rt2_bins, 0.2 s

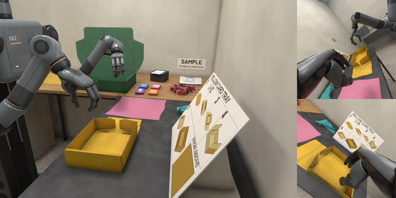R 479 -197 174, -1 0 -100, 100 5 -1, 41, tips 17 18 123, 26 76 125, 6 76 125, -15 76 121. L 468 193 190, 17 -44 -88, -33 82 -47, 33, tips 17 -22 123, 26 -71 125, 6 -72 124, -15 -72 120. Base. Camera 804 -808 444, -15 92 -35, 99 16 1

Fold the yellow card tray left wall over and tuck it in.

0 127 126 125 128 128 128 151 128 130 128 128 126 128 128 126 128 128 126 128 131 124 126 126 128 124 161 128 130 128 128 125 128 128 126 128 128 126 128 128 128 128
